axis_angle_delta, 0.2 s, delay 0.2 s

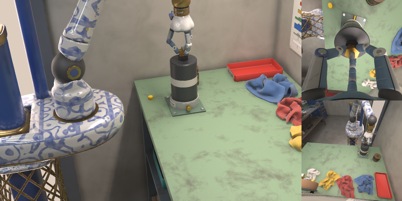R 500 185 248, 0 0 -100, 95 -31 0, 25, tips 0 -21 145, 20 8 145, -16 12 145. Base. Camera 115 -1350 926, 14 86 -49, 98 -19 -7

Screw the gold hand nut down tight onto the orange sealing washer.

position: 0.0 0.0 0.1; rotation: 0.00 0.00 -1.00 7.6; gripper: 1.1; thumb: 0.0 3.0 -1.9; index: -4.1 -1.5 -3.1; middle: 3.1 -3.0 -3.1
base: 0.0 0.0 0.0
